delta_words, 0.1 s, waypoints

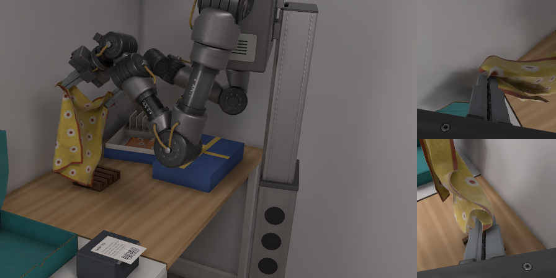R -290 513 1586, -70 60 -38, -63 -27 73, 2. L -371 406 1407, -74 61 26, 67 67 32, 2. Base. Camera 1560, 3 36 93, 100 -7 0

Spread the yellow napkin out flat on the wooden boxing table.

R right 4 up 41 away 9 tipaway 9 cw 2 close 1 L left 5 down 24 near 44 tipnear 4 ccw 2 tipright 2 open 3 B500500500
